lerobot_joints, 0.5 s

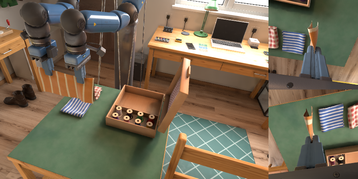R joints -14 41 63 -1 -105 -76, 631 -93 1058, -1 0 -100, -100 0 1, 2. L joints -15 40 63 1 -104 -75, 630 50 1057, 0 0 -100, 100 0 0, 2. Torso joints 824. Base. Camera 1122 377 1465, -77 -17 -62, -28 96 8
{"right_j1.pos": -14.3, "right_j2.pos": 40.6, "right_j3.pos": 63.0, "right_j4.pos": -0.8, "right_j5.pos": -104.6, "right_j6.pos": -75.8, "right_grip.pos": 2, "left_j1.pos": -14.6, "left_j2.pos": 40.5, "left_j3.pos": 62.7, "left_j4.pos": 1.0, "left_j5.pos": -103.5, "left_j6.pos": -75.3, "left_grip.pos": 2, "t1.pos": 823.7, "forward.pos": 0.0, "left.pos": 0.0, "turn_left.pos": 0.0}

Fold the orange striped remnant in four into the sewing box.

{"right_j1.pos": -15.3, "right_j2.pos": 32.1, "right_j3.pos": 70.4, "right_j4.pos": -0.8, "right_j5.pos": -103.7, "right_j6.pos": -74.8, "right_grip.pos": 3, "left_j1.pos": -15.8, "left_j2.pos": 31.9, "left_j3.pos": 70.0, "left_j4.pos": 1.0, "left_j5.pos": -102.5, "left_j6.pos": -74.2, "left_grip.pos": 3, "t1.pos": 823.7, "forward.pos": -0.1, "left.pos": 0.0, "turn_left.pos": 0.0}
